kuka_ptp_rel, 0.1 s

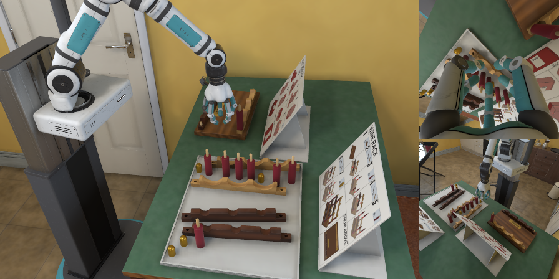R joints -29 30 107 -3 42 27, 523 242 199, 4 -3 -100, 100 7 4, 41, tips 0 -28 147, 28 -9 147, 17 23 146, -17 23 147, -28 -9 147. Torso joints 819. Base. Camera 1023 -928 1043, -34 73 -60, 92 38 -7

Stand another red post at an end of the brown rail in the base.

PTP_REL {A1 2.43, A2 -1.17, A3 2.19, A4 0.78, A5 -0.97, A6 -3.47}
GRIP(40.8)
